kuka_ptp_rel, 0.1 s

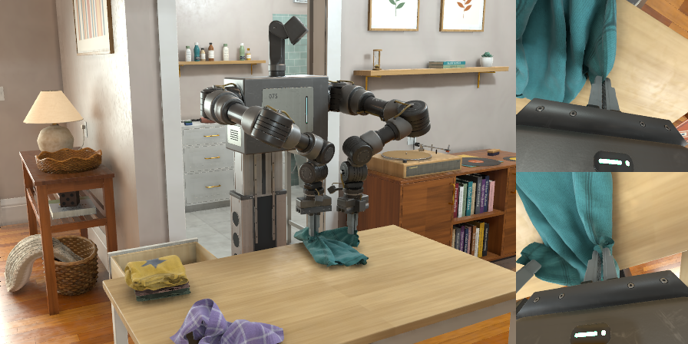R joints 85 1 -115 112 -68 -15 28, 366 -40 868, 0 1 -100, -16 -99 -1, 6. L joints 84 12 -116 114 -67 -17 20, 388 103 858, 0 -1 -100, -17 98 -1, 3. Torso joints 805. Base. Camera 1830 -1005 1445, -87 45 -21, 46 89 -1

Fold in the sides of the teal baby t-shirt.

R: PTP_REL {A1 0.81, A2 1.29, A3 0.84, A4 1.84, A5 -0.61, A6 0.49, A7 4.42}
R: GRIP(7.2)
L: PTP_REL {A1 0.83, A2 0.27, A3 0.60, A4 1.70, A5 -1.03, A6 0.27, A7 5.17}
L: GRIP(0.6)
